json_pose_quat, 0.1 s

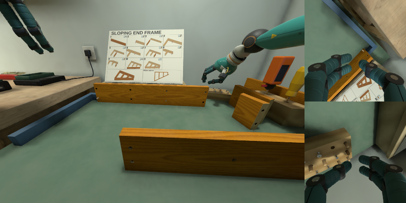R 754 -306 102, 66 20 -72, 24 86 46, 13, tips 0 -15 145, 12 14 146, -12 14 147. L 519 303 255, 35 1 -94, 79 54 30, 12, tips 0 15 146, 12 -15 147, -12 -14 147. Base. Head 0 25. Camera 198 0 232, 91 0 -42, 0 -100 0
{"right": {"position": [0.754, -0.306, 0.102], "rotation": [0.325, 0.198, 0.907, 0.181], "gripper": 0.013, "thumb": [0.000, -0.015, 0.145], "index": [0.012, 0.014, 0.146], "middle": [-0.012, 0.014, 0.147]}, "left": {"position": [0.519, 0.303, 0.255], "rotation": [0.155, 0.470, 0.864, 0.089], "gripper": 0.012, "thumb": [0.000, 0.015, 0.146], "index": [0.012, -0.015, 0.147], "middle": [-0.012, -0.014, 0.147]}, "base": [0.000, 0.000, 0.000], "head": [0.000, 0.435]}

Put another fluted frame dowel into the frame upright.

{"right": {"position": [0.755, -0.305, 0.098], "thumb": [0.000, -0.015, 0.146], "index": [0.012, 0.015, 0.146], "middle": [-0.012, 0.014, 0.146]}, "left": {"gripper": 0.013, "thumb": [0.000, 0.015, 0.145]}}
